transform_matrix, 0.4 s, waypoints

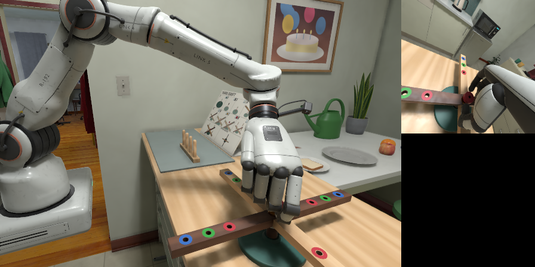R 554 -391 88, -2 0 -100, -47 -88 1, 25, tips 24 35 155, 24 99 156, 9 63 99, -14 58 88, -31 56 80. Base. Camera 247 -665 367, 42 86 -28, 90 -43 1
matrix: 0.883 -0.470 -0.018 0.554 -0.470 -0.883 0.000 -0.391 -0.016 0.009 -1.000 0.088; gripper: 0.025; thumb: 0.024 0.035 0.155; index: 0.024 0.099 0.156; middle: 0.009 0.063 0.099; ring: -0.014 0.058 0.088; little: -0.031 0.056 0.080
base: 0.000 0.000 0.000

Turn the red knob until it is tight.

matrix: 0.972 0.234 -0.007 0.554 0.234 -0.972 -0.002 -0.393 -0.007 0.001 -1.000 0.089; gripper: 0.024; thumb: 0.024 0.034 0.155; index: 0.024 0.099 0.157; middle: 0.009 0.062 0.105; ring: -0.014 0.057 0.093; little: -0.030 0.056 0.084
